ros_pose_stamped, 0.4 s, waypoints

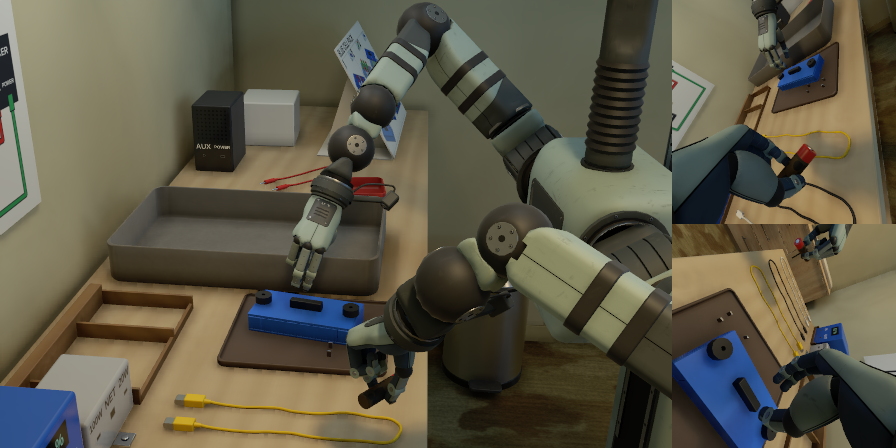R 460 -47 90, 29 -11 -95, 31 95 -1, 28, tips 13 19 104, 20 59 105, 6 60 105, -8 34 55. L 380 268 111, 0 0 -100, -64 77 0, 5, tips 14 -27 104, 13 -52 105, 5 -38 53, -8 -37 47. Base. Camera 470 987 630, -5 -91 -40, -100 5 1
right_pose: {position: {x: 0.4604, y: -0.0472, z: 0.0898}, orientation: {x: 0.153, y: 0.976, z: -0.031, w: 0.151}}
right_gripper: {position: 0.0284}
right_thumb: {thumb_x: 0.0127, thumb_y: 0.0186, thumb_z: 0.1043}
right_index: {index_x: 0.0202, index_y: 0.0594, index_z: 0.1054}
right_middle: {middle_x: 0.0056, middle_y: 0.0597, middle_z: 0.1049}
right_ring: {ring_x: -0.0082, ring_y: 0.0336, ring_z: 0.0553}
left_pose: {position: {x: 0.3802, y: 0.2677, z: 0.1112}, orientation: {x: 0.339, y: -0.941, z: 0.000, w: 0.001}}
left_gripper: {position: 0.0049}
left_thumb: {thumb_x: 0.0138, thumb_y: -0.0273, thumb_z: 0.1039}
left_index: {index_x: 0.0129, index_y: -0.0518, index_z: 0.1047}
left_middle: {middle_x: 0.0054, middle_y: -0.0378, middle_z: 0.0525}
left_ring: {ring_x: -0.0084, ring_y: -0.0366, ring_z: 0.0466}
base: {forward: 0.0000, left: 0.0000, turn_left: 0.000}

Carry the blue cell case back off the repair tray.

right_pose: {position: {x: 0.4612, y: -0.0464, z: 0.0484}, orientation: {x: 0.159, y: 0.975, z: -0.028, w: 0.152}}
right_gripper: {position: 0.0286}
right_thumb: {thumb_x: 0.0128, thumb_y: 0.0185, thumb_z: 0.1043}
right_index: {index_x: 0.0202, index_y: 0.0584, index_z: 0.1054}
right_middle: {middle_x: 0.0056, middle_y: 0.0593, middle_z: 0.1049}
right_ring: {ring_x: -0.0081, ring_y: 0.0336, ring_z: 0.0554}
left_pose: {position: {x: 0.3803, y: 0.2675, z: 0.1111}, orientation: {x: 0.339, y: -0.941, z: 0.000, w: 0.001}}
left_gripper: {position: 0.0000}
left_thumb: {thumb_x: 0.0155, thumb_y: -0.0424, thumb_z: 0.0987}
left_index: {index_x: 0.0159, index_y: -0.0368, index_z: 0.0987}
left_middle: {middle_x: 0.0054, middle_y: -0.0379, middle_z: 0.0525}
left_ring: {ring_x: -0.0084, ring_y: -0.0366, ring_z: 0.0467}
